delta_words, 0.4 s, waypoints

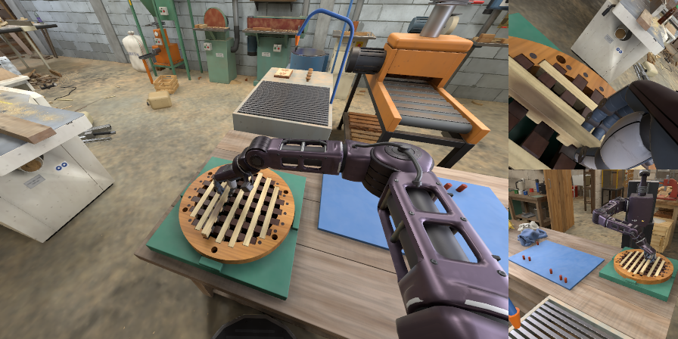R -88 444 350, -4 100 -1, -95 -4 31, 12, tips 12 28 105, 20 52 106, 5 52 105, -9 36 47, -18 35 43. Base. Camera 536, 0 70 71, 100 0 0

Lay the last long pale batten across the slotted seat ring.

R down 4 tipaway 0 close 12t501512496i499493498m500495498r500500500l500500500 B500500500
